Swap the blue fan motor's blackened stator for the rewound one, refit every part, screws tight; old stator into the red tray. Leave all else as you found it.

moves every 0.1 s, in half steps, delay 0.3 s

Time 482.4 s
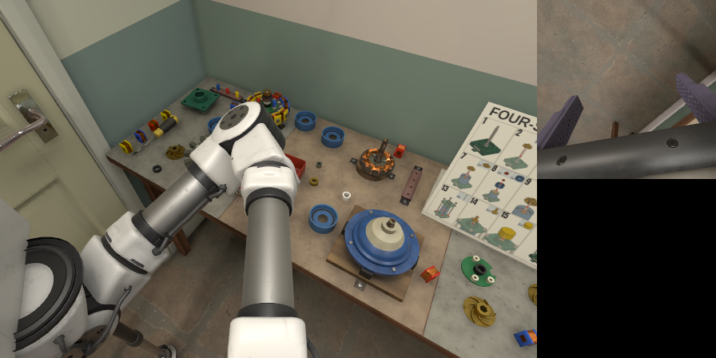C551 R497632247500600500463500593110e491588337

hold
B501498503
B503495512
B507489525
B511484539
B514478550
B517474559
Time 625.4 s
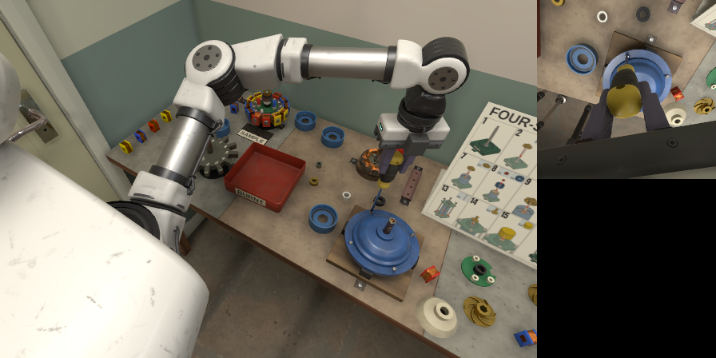C551 R562624351500600500600500501030e475580370

R486496499498610500500
R480500499498614500500e493536518
R474500494498614500500e489536517
R472500494498614500500
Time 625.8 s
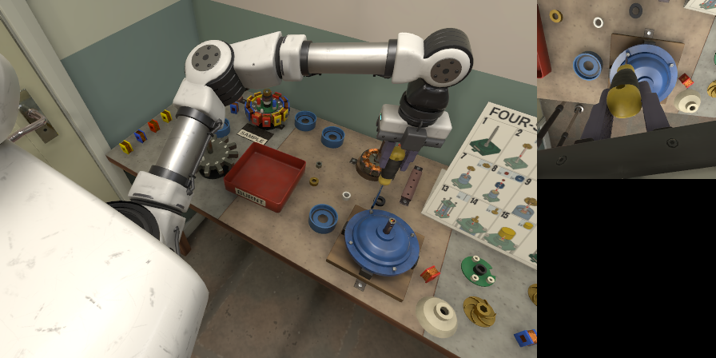C551 R561621351500600500592500460030e475583372

R469498488500616500500e477504509
R467500484500616500500e473500508
R467498478498614500500e474492504
R470500474496614500500e480500505
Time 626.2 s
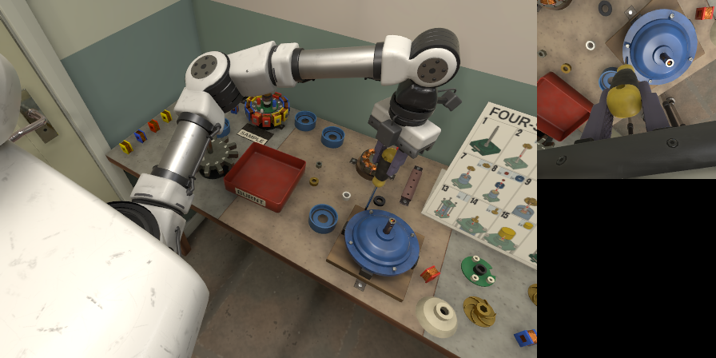C551 R556621350500600500534500406030e471588375

R476500466498616500500e488506505
R480500463498616500500e492498501
R485500461498614500500e502502500
R488498463500614500500e502496498
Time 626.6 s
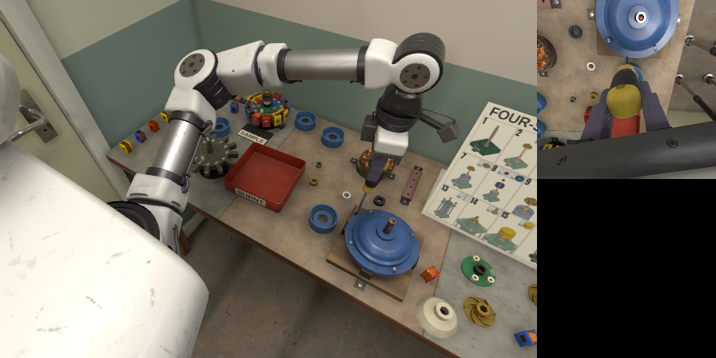C551 R549621346500600500454500411030e467588376

R494500464500616500500e510502499
R498498466498616500500e512496495
R502500470498614502500e514502497
R503500478498614500500e512496495
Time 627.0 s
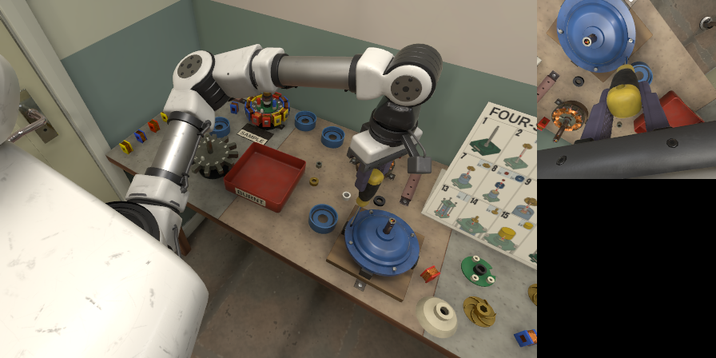C551 R546621337500600500401500484030e468588376

R503504484498616500500e510502499
R501506488500608500500e508506501
R500504494500568500500e504502500
R500500498500526500500
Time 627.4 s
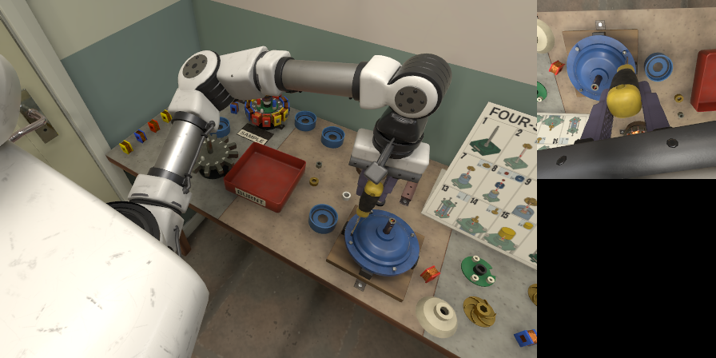C551 R546621332500600500416500554030e470588375

hold
hold
R500506500500500500500
R500514500
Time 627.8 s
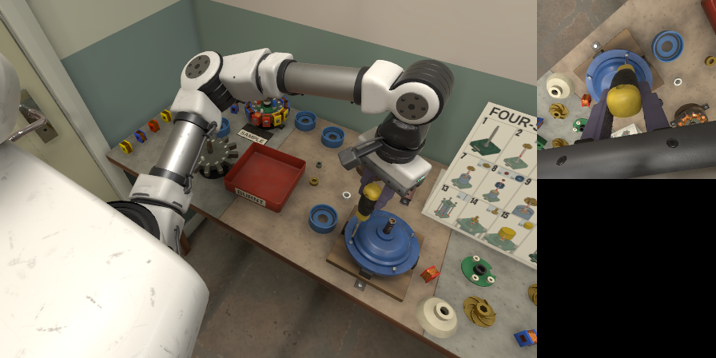C551 R546622331500600500444500583030e471588375

R500516500
R500514500
R500514500
R500514500500492500500
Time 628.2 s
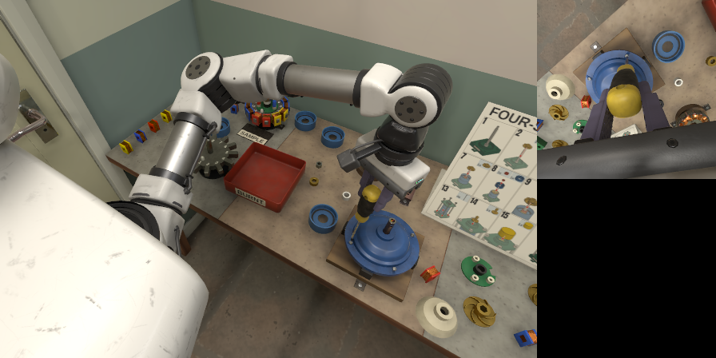C551 R546624331500600500444500583030e471589375

R500510502500454500500
R500506502500410500500
R500506502502386500500
R500506502502380500500
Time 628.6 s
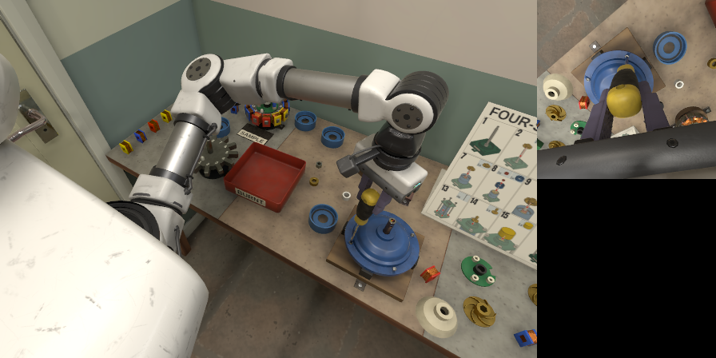C551 R546626331500600500434500575030e470589376

R498504502502378500500e488476493
R498504502502378500500e494492498
R498504502502380500500e498500500
R498504502500380500500e498504502
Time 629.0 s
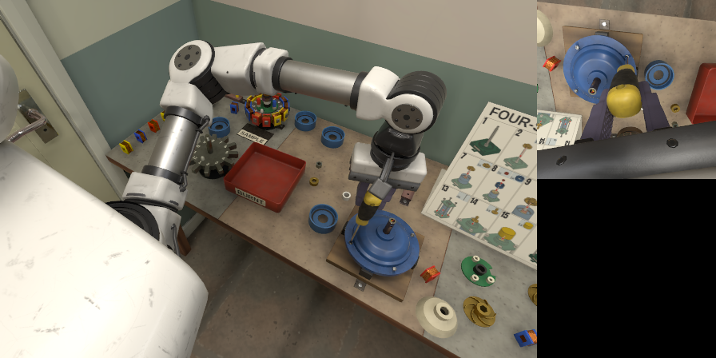C551 R546626331500600500400500502030e467582374

R498504502502380500500e498498500
R498504500502380502500e502504502
R498504500502378502500e498498500
R498504500502378502500e500502500
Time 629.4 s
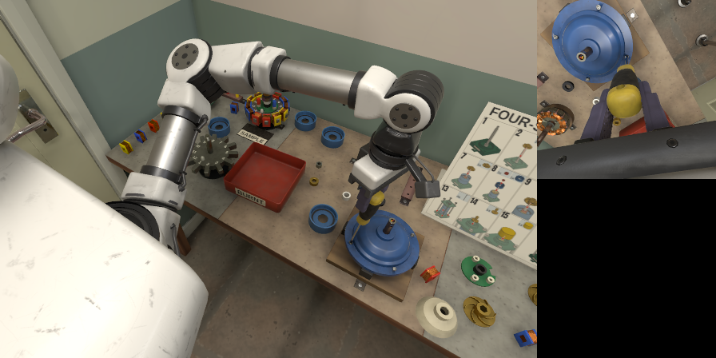C551 R546626331500600500441500419030e466582374

R498504500502380500500e500502500
R498504498502380502500e500500500
R498504498502380502500e500494498
R498504498502378502500e498492498
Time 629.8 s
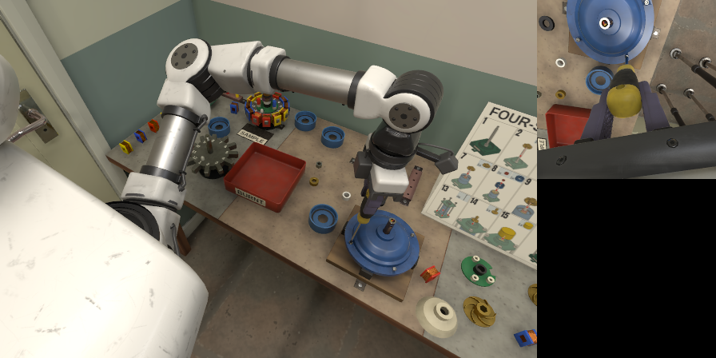C551 R546626331500600500522500403030e466582374

R500504498502378502500e502500500
R500504500500380502500e500498498
R500504500500380502500e504504500
R500504498502380500500e502500500
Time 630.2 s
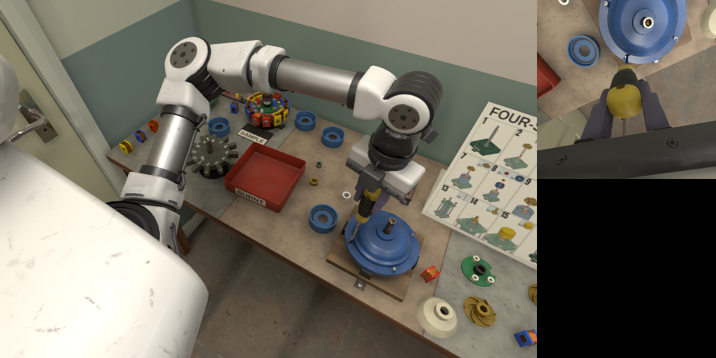C551 R545626331500600500583500444030e466581373

R502504498502380502500e504502500
R502504500500386502500
R502504500500426502500
R500504500500470500500
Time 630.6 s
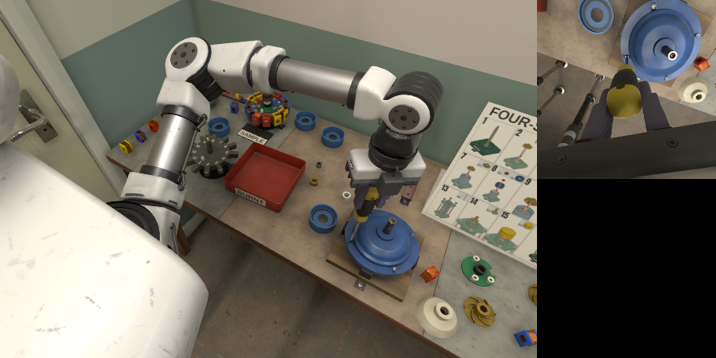C551 R546626331500600500597500526030e466581373

Re502504502
R500504500
hold
hold
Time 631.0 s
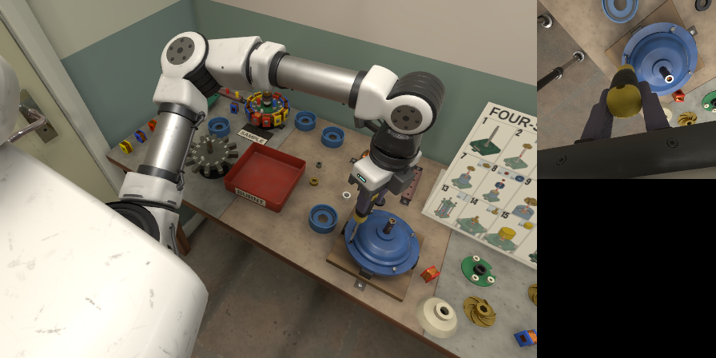C551 R546626331500600500583500556030e465578372

R500498500
R500492500500508500500
R498490500500548500500
R498494500500592500500
R498500500500614500500e519550517
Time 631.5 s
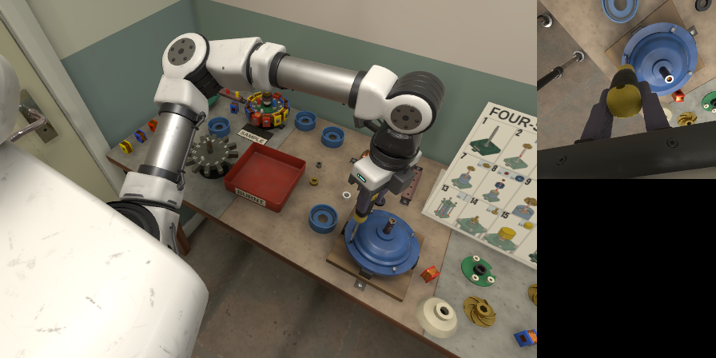C551 R546626331500600500584500554030e466579372

R500500500500618500500
R498500502500618500500e513534509
R498500502500620500500e506516504
R500500502500620500500e498498500
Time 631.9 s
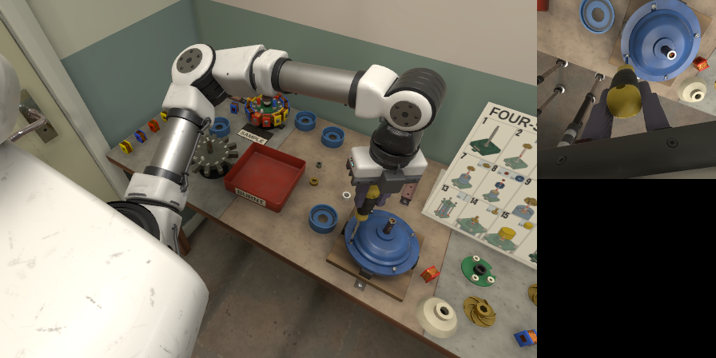C551 R545625331500600500596500474030e469587375

R500500502498620500500e500502500
R500500502498618500500e498498500
R502500502498618500500e502506502
R502498502500620500500e502498498
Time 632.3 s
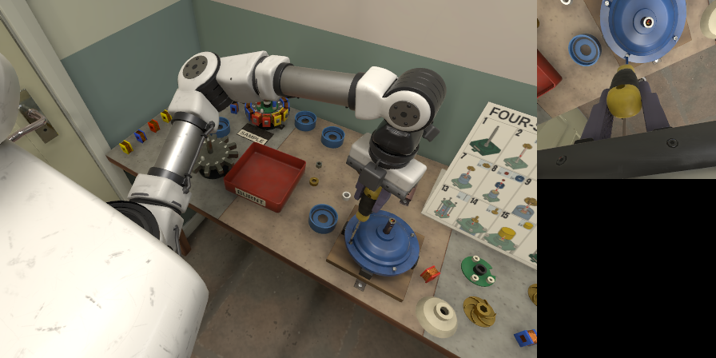C551 R545625331500600500553500415030e469589376

R502500502500620500500e504504500
R502500502500620500500e498492498
R502500500498620500500e504504500
R502500500498620500500e500498498
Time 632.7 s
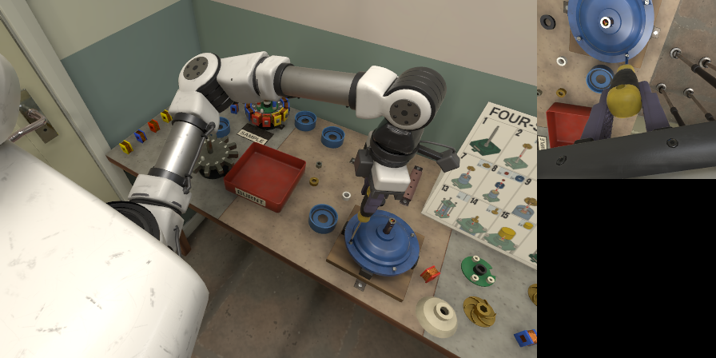C551 R546625332500600500471500404030e470589376

R502500500498620500500e504506500
R502500500500618500500e502496498
R502500498500620500500e502500500
R502500498498620500500e500494498
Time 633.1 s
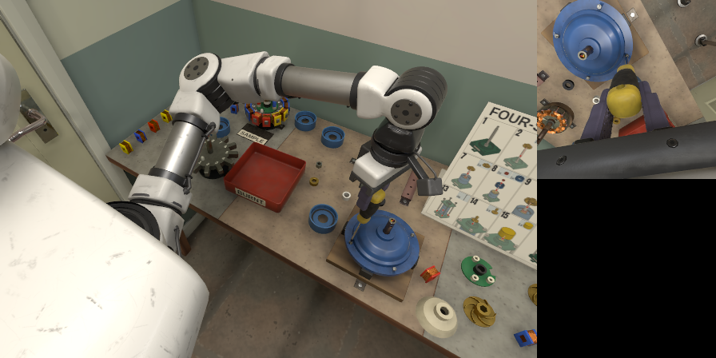C551 R546625332500600500405500470030e470589376

R500500498498620500500e502502500
R500500498500618500500e502496498
R500502498500612500500
R500508498500572500500
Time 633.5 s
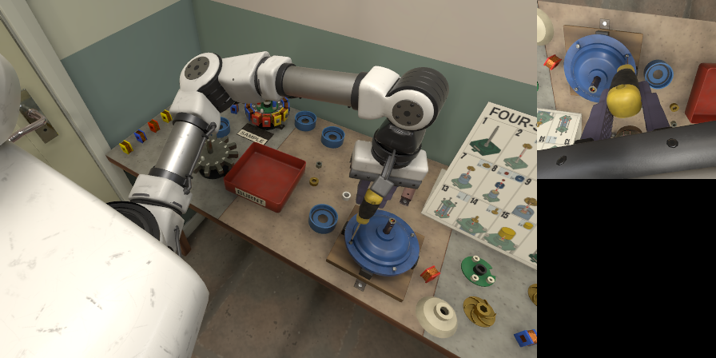C551 R546625331500600500410500543030e470589376

R500514500500522500500
R500510500500458500500
R500508502500408500500
R500508502500384500500
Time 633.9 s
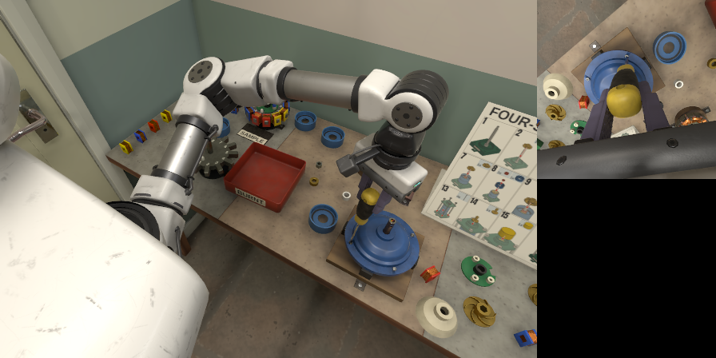C551 R546626331500600500443500582030e471592376

R500506502500378500500e485468491
R500506502502378500500
R498506502502378500500e488478493
R498506504500378500500e490486497
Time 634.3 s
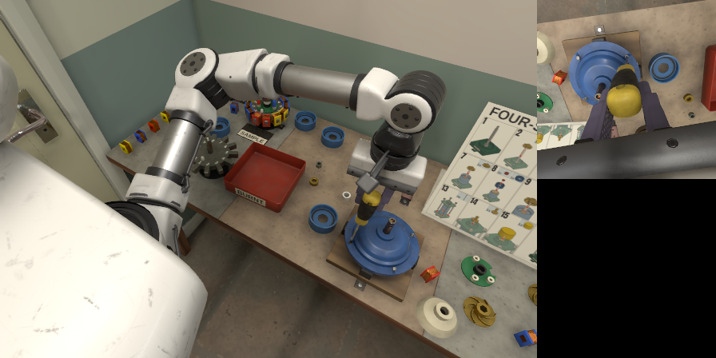C551 R546626331500600500401500513030e468585375

R498506502500378500500e498502502
R498506502502378500500e496494498
R498506500502378502500e500500500
R498506500502378500500e496496500
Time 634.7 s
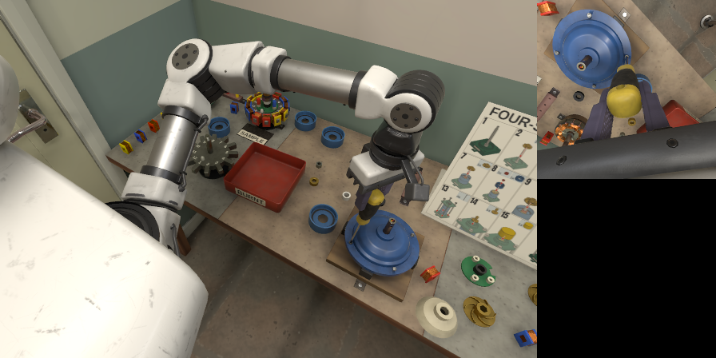C551 R546626331500600500425500434030e466582374

R498506500502378500500e500502502
R498506500502378500500e500502500
R498506500502378502500e500500500
R500506500502378502500e502502500
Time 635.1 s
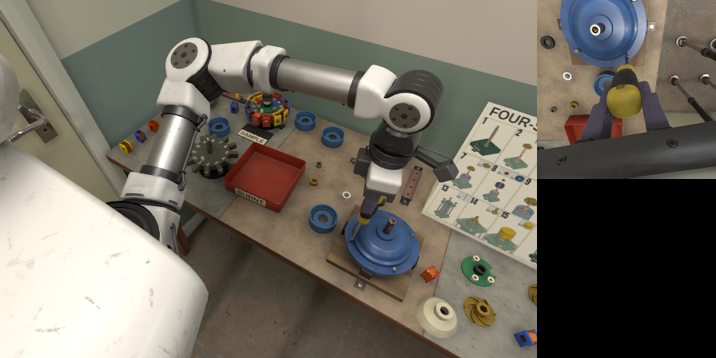C551 R546626331500600500490500400030e466581374

R500506500502378502500e500496498
R500506498502378502500e502502500
R500506498502378500500e500500500
R500506498502378502500e502500500
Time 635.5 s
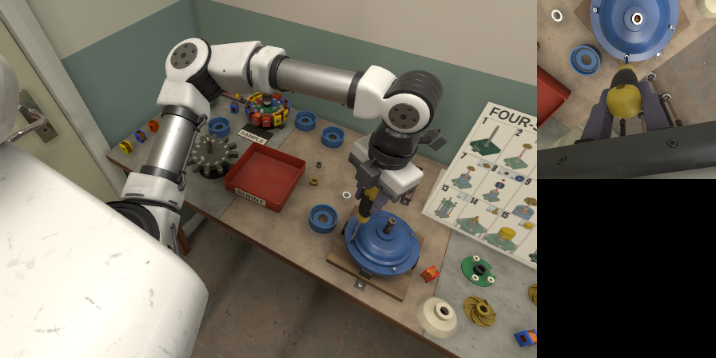C551 R546626331500600500576500435030e466581373

R500506500500378502500e500496498
R500506500500378502500e498488496
R500506500502386502500e502496498
R500506500502424502500
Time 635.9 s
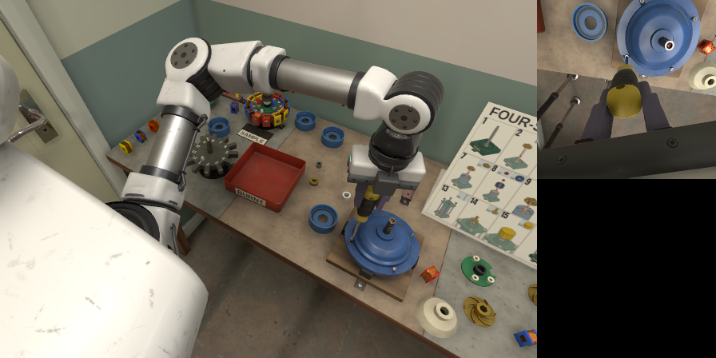C551 R546626331500600500600500504030e466581373

R500506500500468502500
hold
hold
R500500500
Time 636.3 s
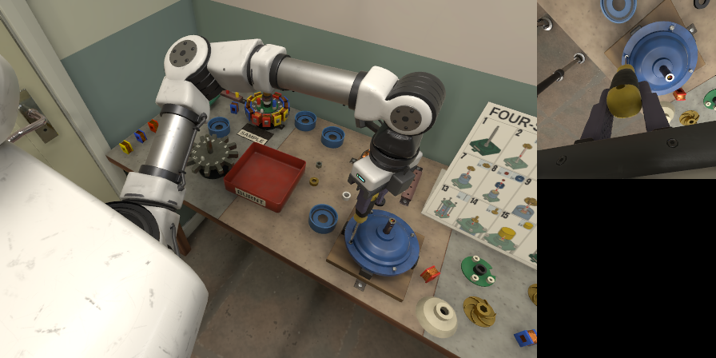C551 R546626330500600500583500555030e466579373

R500492500500506502500
R500490500500546500500e509522509
R498494500500590500500e515542515
R498500502500614500500
R498500502500620500500
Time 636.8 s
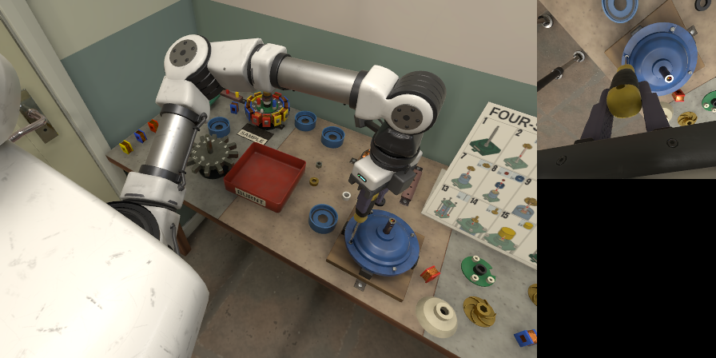C551 R546625330500600500589500545030e467581373

R498498502498620500500e506520506
R500500502498620500500e502506502
R500500502500618500500e498496500
R500500502500620500500e502504500
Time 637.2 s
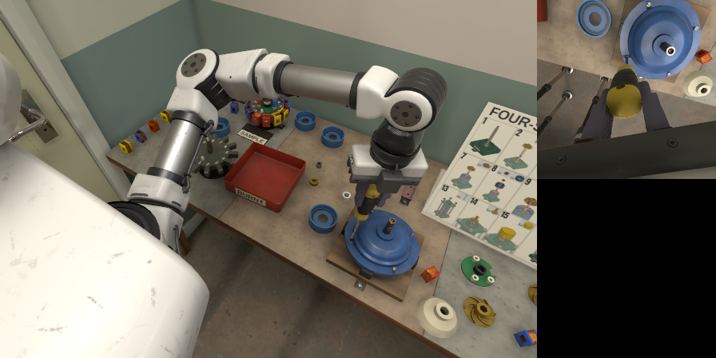C551 R545625331500600500593500464030e470589376

R500500502498620500500e500502500
R502500502498620500500e496496500
R502500502498618500500e500498500
R502500500500618500500e500498500
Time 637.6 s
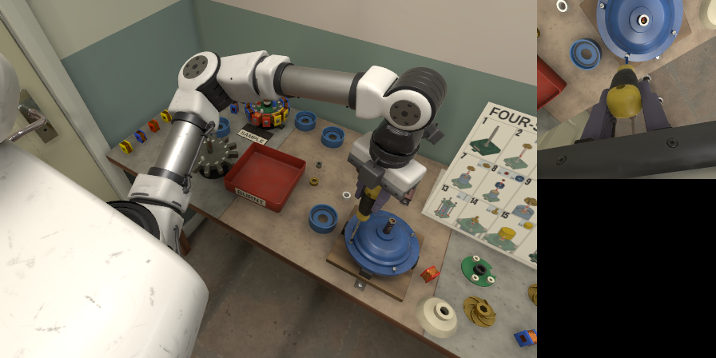C551 R545625331500600500533500406030e470589376

R502500500498620500500e502504500
R502500500498620500500e500500500
R502500500498620500500e502502500
R502500500500620500500e500494498
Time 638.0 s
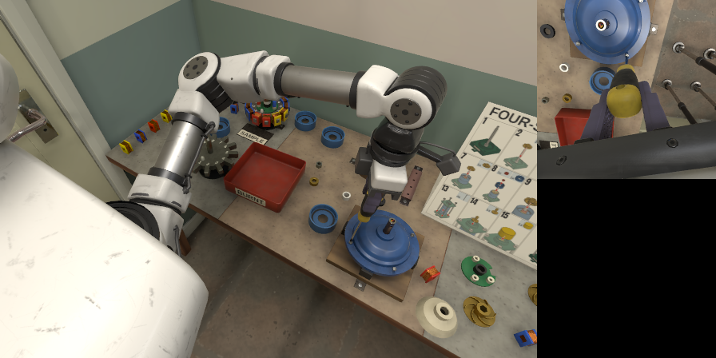C551 R546625331500600500451500413030e470589376

R502500500500620500500e504504500
R502498500498620500500e500498500
R502500498498620500500e502506502
R500500498498618500500e500496498
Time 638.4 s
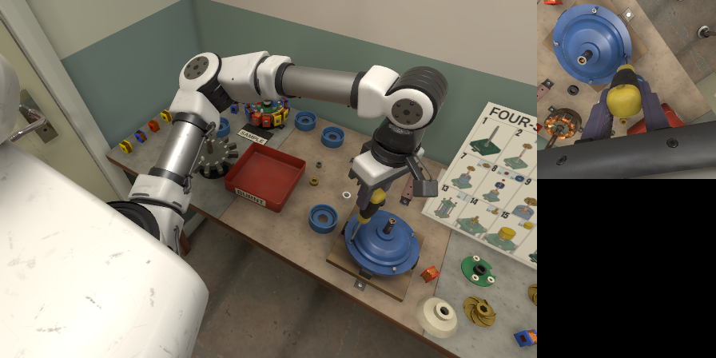C551 R546625331500600500402500480030e470589376

R500500498500620500500e504506500
R500502498500612500500e500494498
R500510498500572500500e494492500
R500514500500520500500
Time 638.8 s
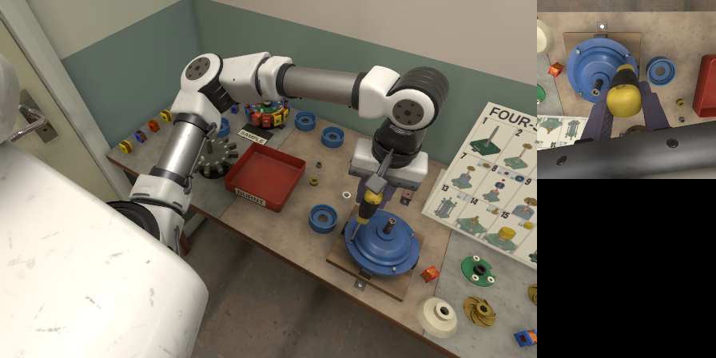C551 R546625331500600500415500552030e470589376

R500510502500458500500
R500506502500410500500e488480495
R500506502502384500500
R500506502502378500500
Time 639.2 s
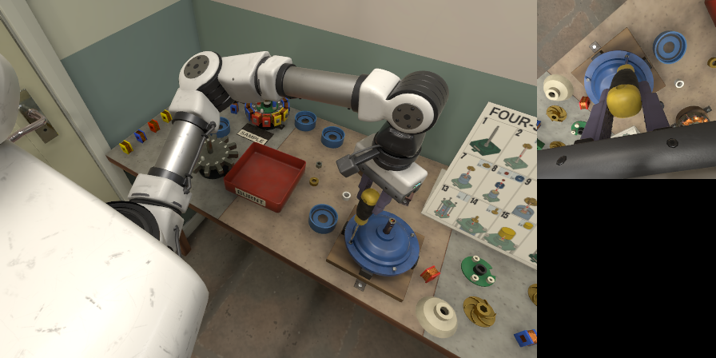C551 R546626331500600500440500580030e469587375

R498506502502378500500e490482495
R498506502502378500500e494494500
R498506502502378500500e500506502
R498506502502378500500e498500500
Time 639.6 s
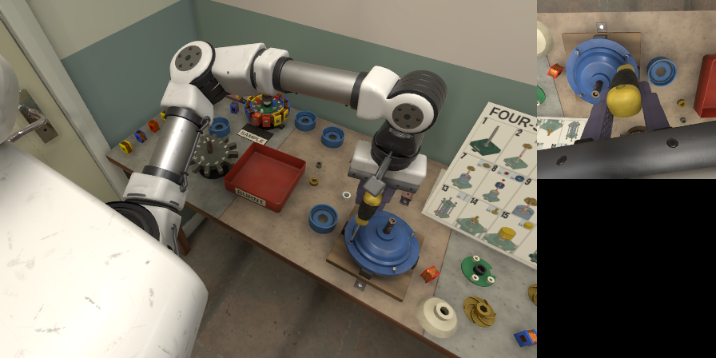C551 R546626331500600500400500502030e467581373

R498506502502378500500e498502502
R498506502502378500500e500504502
R498506500502378502500e498498500
R498506500502378502500e502502500
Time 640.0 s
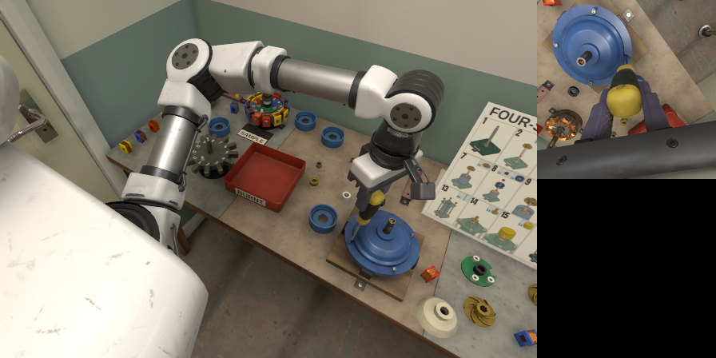C551 R546626331500600500433500426030e466581374

R498506500502378502500e500498500
R498506500502378502500e502504502
R498506498502378502500e502502500
R498506498502378502500e502502500
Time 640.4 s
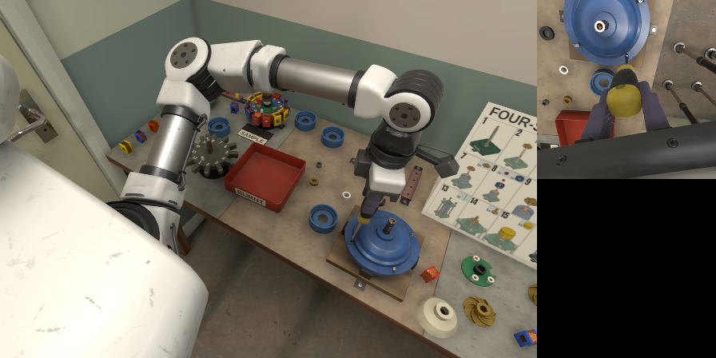C551 R546626331500600500501500400030e466581374

R500506498502378502500e504504500
R500506498502378502500e502498498
R500506498500378502500e504504500
R500506500500378500500e498492498
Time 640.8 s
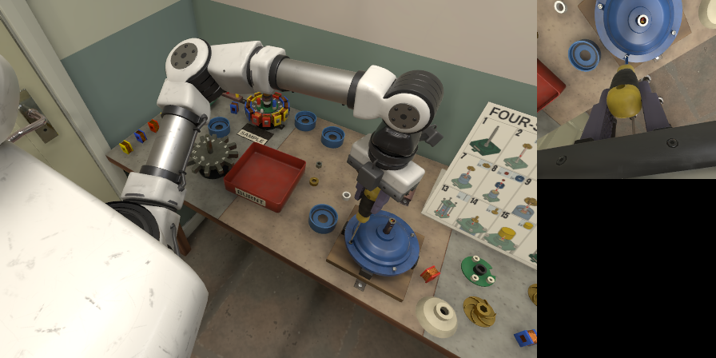C551 R545626331500600500583500444030e466582374

R502506500500378502500e498486494
R502506498502386502500
R500506498502426502500
R500506500500470500500
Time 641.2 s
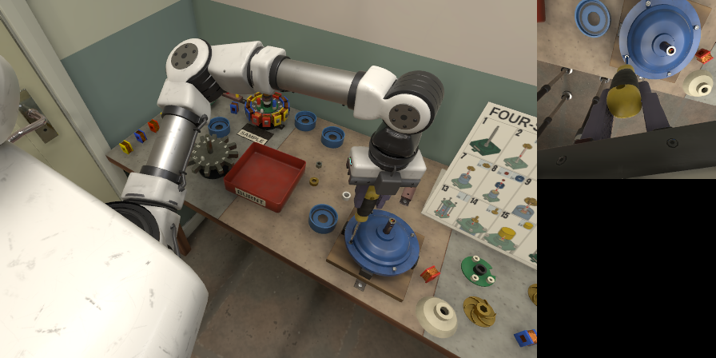C551 R546626331501600500599499516030e466580373

hold
hold
R500500500
R498492500500506500500
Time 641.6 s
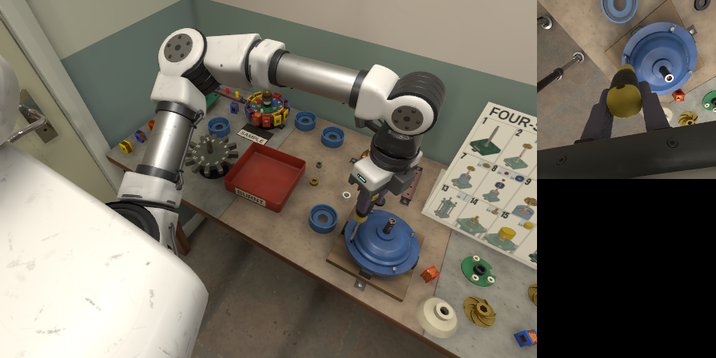C551 R546626331500600500583500555030e465576371

R498490500500546500500e509524511
R498494500500590500500
R500500500500614500500
R498500500500618500500
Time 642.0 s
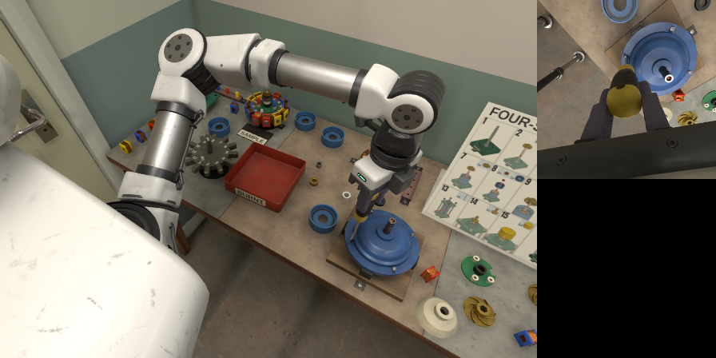C551 R546625331500600500586500551030e465578372

R498500500498620500500
R500500502498620500500e510526507
R500500502500620500500
R500498502500618500500e502500500
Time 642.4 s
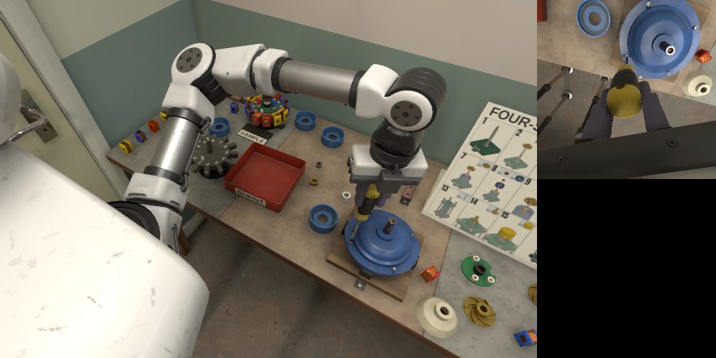C551 R545625331500600500593500464030e469587375

R500500502500618500500e500500500
R502500502498620500500e496492498
R502502502498620500500e502504500
R502500502498620500500e500498500
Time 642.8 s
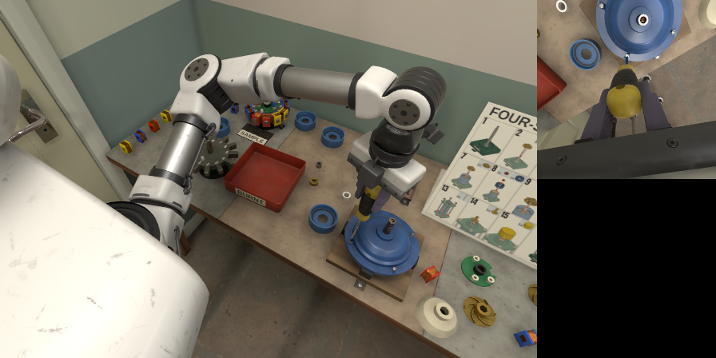C551 R545625331500600500544500410030e470589376

R502500500500620500500e500496500
R502500500500620500500e502496498
R502500500498620500500e502502500
R502500500498620500500e502502500
